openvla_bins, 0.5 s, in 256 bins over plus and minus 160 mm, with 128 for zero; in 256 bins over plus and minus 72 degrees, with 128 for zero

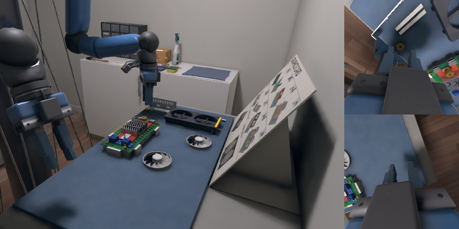R -219 87 473, 33 93 13, -56 30 -77, 28. L -98 -57 951, -6 91 40, 28 41 -87, 35. Base. Camera 1253, 6 -91 -41

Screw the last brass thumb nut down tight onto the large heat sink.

128 128 128 128 128 128 77 128 128 131 128 123 126 95 128 128 128
